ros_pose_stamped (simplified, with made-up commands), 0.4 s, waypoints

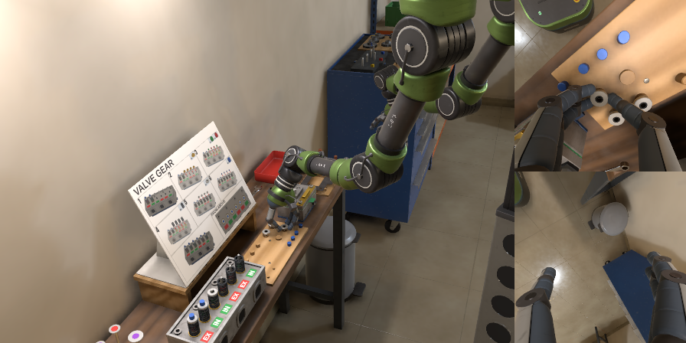R 559 -414 959, 27 -10 -96, 96 -1 27, 126, tips 0 -75 146, 12 74 147, -12 74 147. L 560 187 868, -2 -2 -100, 37 93 -3, 16, tips 0 18 145, 12 -15 147, -12 -16 147. Base. Camera -413 1164 1867, 64 -58 -50, -70 -71 -8
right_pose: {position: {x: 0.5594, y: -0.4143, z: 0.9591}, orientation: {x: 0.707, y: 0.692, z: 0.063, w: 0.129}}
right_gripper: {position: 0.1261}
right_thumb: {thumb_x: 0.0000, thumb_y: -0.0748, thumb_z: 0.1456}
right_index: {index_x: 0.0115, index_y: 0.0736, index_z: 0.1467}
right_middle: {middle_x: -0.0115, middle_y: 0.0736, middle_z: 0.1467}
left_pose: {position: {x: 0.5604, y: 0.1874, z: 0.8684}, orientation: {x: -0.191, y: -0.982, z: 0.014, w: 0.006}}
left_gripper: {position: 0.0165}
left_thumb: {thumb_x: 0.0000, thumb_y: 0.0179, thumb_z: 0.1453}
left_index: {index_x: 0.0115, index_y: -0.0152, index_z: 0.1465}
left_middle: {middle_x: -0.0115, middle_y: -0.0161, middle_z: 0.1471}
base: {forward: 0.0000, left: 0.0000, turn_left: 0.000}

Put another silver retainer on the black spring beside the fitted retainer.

right_pose: {position: {x: 0.5595, y: -0.4145, z: 0.9590}, orientation: {x: 0.707, y: 0.692, z: 0.063, w: 0.129}}
left_pose: {position: {x: 0.5591, y: 0.1914, z: 0.8790}, orientation: {x: -0.191, y: -0.982, z: 0.014, w: 0.006}}
left_gripper: {position: 0.0007}
left_thumb: {thumb_x: 0.0000, thumb_y: 0.0042, thumb_z: 0.1406}
left_index: {index_x: 0.0115, index_y: -0.0058, index_z: 0.1430}
left_middle: {middle_x: -0.0115, middle_y: -0.0033, middle_z: 0.1422}
base: {forward: 0.0000, left: -0.0001, turn_left: 0.000}
